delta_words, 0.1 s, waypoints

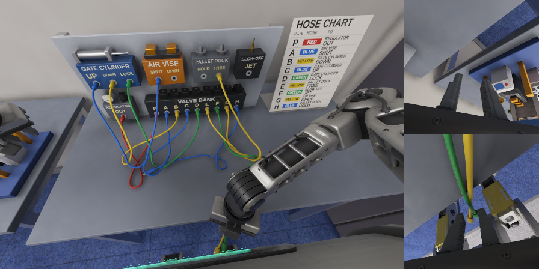R 71 507 50, -8 97 -23, 95 0 -30, 22. L -495 334 257, -33 87 37, -74 0 -67, 30. Base. Head -7 52. Camera 514, 0 79 62, 100 0 0

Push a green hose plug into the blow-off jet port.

R right 2 down 15 away 2 cw 2 L left 1 B501500500 E500499
